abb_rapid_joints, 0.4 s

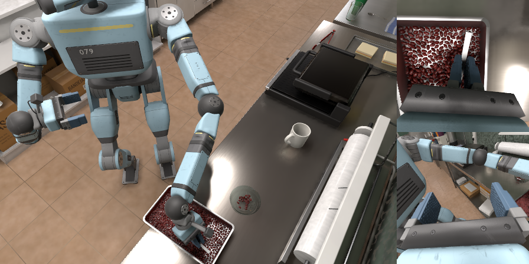R joints 36 15 -21 116 -72 77 -34, 465 -54 378, -29 95 -7, 96 29 -5, 94. L joints 68 18 -75 48 -142 71 74, 857 283 55, 43 33 -84, 61 -79 0, 9. Torso joints 390. Camera 1101 253 1023, -59 8 -80, 15 99 0
T_ROB_R: MoveAbsJ [36.4,15.5,-21.3,115.8,-72.0,77.3,-33.8], vmax, fine, tool0;
T_ROB_R: g_MoveTo 94.0;
T_ROB_L: MoveAbsJ [68.0,18.3,-74.8,48.2,-142.3,70.6,73.7], vmax, fine, tool0;
T_ROB_L: g_MoveTo 8.9;
Set_torso [389.5];

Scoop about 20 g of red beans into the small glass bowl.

T_ROB_L: MoveAbsJ [67.4,18.6,-72.7,49.5,-137.2,73.7,71.4], vmax, fine, tool0;
T_ROB_L: g_MoveTo 0.0;
